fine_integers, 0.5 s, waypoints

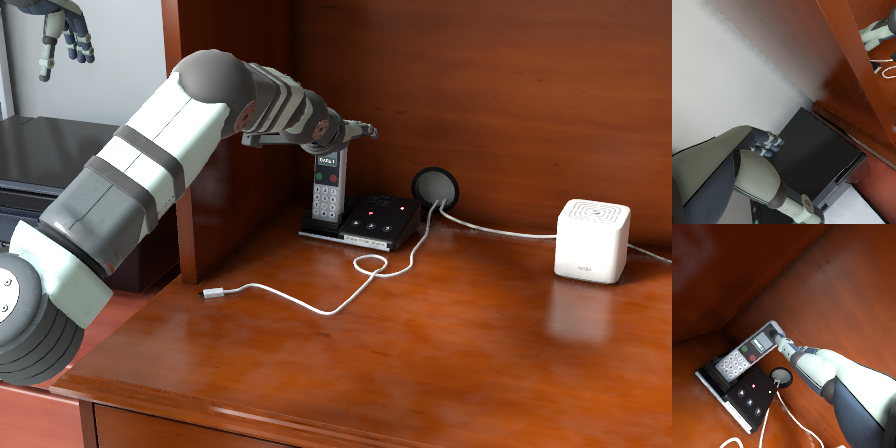R 729 -283 137, 35 -1 -94, 94 -4 35, 35, tips 62 72 71, 22 116 87, 4 123 91, -14 116 88. L 555 40 312, 0 0 -100, -100 0 0, 81, tips 13 10 103, 18 -89 104, 3 -89 105, -11 -90 102. Camera -675 -828 706, 85 34 -40, 36 -93 -1
72898,-28282,13655,20666,19878,3655,3455,6227,7224,7093,2189,11592,8689,379,12285,9127,-1411,11561,8753,55491,4003,31181,-22210,22215,41,8060,1260,1028,10332,1776,-8899,10427,336,-8948,10526,-1057,-9013,10209

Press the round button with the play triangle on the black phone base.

72896,-28288,13659,20668,19878,3654,0,3641,7087,7764,2450,9867,9916,460,3782,7613,-954,4056,7951,55490,3999,31182,-22216,22208,16,8060,1260,1028,10332,1776,-8899,10427,336,-8948,10526,-1057,-9013,10209
